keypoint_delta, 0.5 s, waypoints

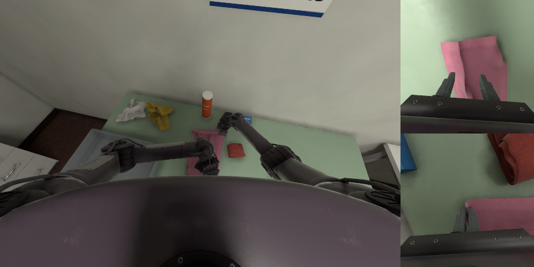R 156 817 444, 5 98 17, -25 18 -95, 4. L 31 734 150, 1 100 6, -88 -2 48, 50. Base. Head 0 62. Camera 856, 0 88 47, 100 0 0

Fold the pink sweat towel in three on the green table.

R500500500498501496501499504 L468481545519494537490503500 B500500500
